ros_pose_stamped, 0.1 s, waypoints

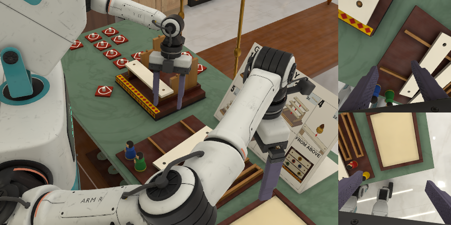R 507 -176 331, 0 0 -100, 0 -100 0, 128. L 437 316 128, -12 -23 -97, 90 -44 0, 67. Base. Camera 205 -691 981, 17 74 -65, 97 -23 0
right_pose: {position: {x: 0.5071, y: -0.1761, z: 0.3312}, orientation: {x: 1.000, y: 0.000, z: 0.001, w: 0.000}}
right_gripper: {position: 0.1280}
left_pose: {position: {x: 0.4375, y: 0.3161, z: 0.1278}, orientation: {x: 0.841, y: 0.526, z: -0.110, w: 0.066}}
left_gripper: {position: 0.0673}
base: {forward: 0.0000, left: 0.0000, turn_left: 0.000}

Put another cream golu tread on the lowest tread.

right_pose: {position: {x: 0.5066, y: -0.1769, z: 0.3302}, orientation: {x: 1.000, y: 0.000, z: 0.000, w: 0.000}}
left_pose: {position: {x: 0.4440, y: 0.2119, z: 0.0978}, orientation: {x: 0.940, y: 0.316, z: -0.122, w: 0.041}}
base: {forward: -0.0004, left: 0.0000, turn_left: 0.000}
